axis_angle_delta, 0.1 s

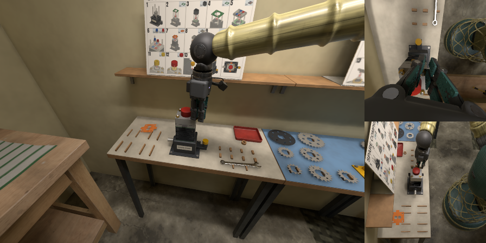R 597 -51 220, 1 2 -100, -92 39 0, 12. Camera 139 2 509, 82 2 -57, 2 -100 0

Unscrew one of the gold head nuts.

position: 0.9 -0.5 0.0; rotation: -0.02 -0.02 1.00 23.5; gripper: 0.0
